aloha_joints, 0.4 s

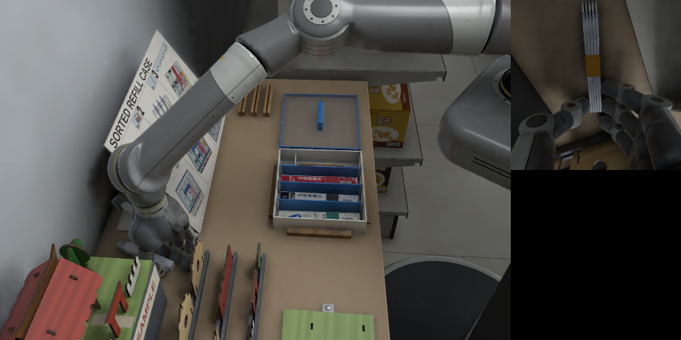R joints -28 85 57 57 136 -77 2, 493 561 24, 0 0 -100, 15 -99 0, 15, tips 0 -21 176, 30 16 178, 0 18 179, -30 16 178. Torso joints 852. Base. Camera -67 861 894, 49 -50 -71, -75 -66 -4
[-0.489, 1.483, 0.986, 1.002, 2.371, -1.351, 0.032, 0.10, 0.000, -0.021, 0.176, 0.030, 0.016, 0.178, 0.000, 0.018, 0.179, -0.030, 0.016, 0.178, 0.852, 0.000, 0.000, 0.000]

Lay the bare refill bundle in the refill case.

[-0.484, 1.464, 0.990, 1.015, 2.384, -1.365, 0.040, 0.00, 0.000, -0.009, 0.171, 0.030, 0.011, 0.175, 0.000, 0.009, 0.175, -0.030, 0.011, 0.176, 0.852, 0.000, 0.000, 0.000]
